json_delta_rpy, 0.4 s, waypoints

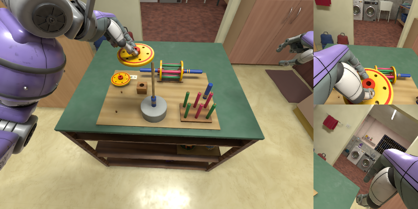R 597 -411 274, 55 15 -82, 79 21 57, 17, tips 15 24 124, 15 69 125, 6 44 74, -10 40 66. L 513 89 337, 17 -57 -80, -96 -28 -1, 12, tips 15 -27 124, 15 -64 126, 7 -45 63, -10 -43 56. Base. Head 3 53. Camera 159 4 548, 60 3 -80, 5 -100 0

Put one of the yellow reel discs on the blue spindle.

{"right": {"position": {"x": -0.1, "y": 0.0, "z": 0.1}, "rotation": {"roll": 0.1, "pitch": 0.0, "yaw": 0.0}, "grip": 0.19, "thumb": {"thumb_x": -0.2, "thumb_y": -0.3, "thumb_z": 0.0}, "index": {"index_x": -0.2, "index_y": 0.4, "index_z": 0.0}, "middle": {"middle_x": -0.1, "middle_y": 0.0, "middle_z": -0.7}, "ring": {"ring_x": 0.0, "ring_y": 0.0, "ring_z": 0.2}}, "left": {"position": {"x": -0.6, "y": -48.4, "z": -0.9}, "rotation": {"roll": -0.4, "pitch": 0.0, "yaw": 1.4}, "grip": 0.00, "thumb": {"thumb_x": 1.1, "thumb_y": -14.1, "thumb_z": -3.6}, "index": {"index_x": 2.0, "index_y": 15.3, "index_z": -5.0}, "middle": {"middle_x": 0.0, "middle_y": -0.1, "middle_z": 0.0}, "ring": {"ring_x": 0.0, "ring_y": -0.1, "ring_z": 0.0}}, "base": {"forward": 0.0, "left": 0.1, "turn_left": 0.0}}
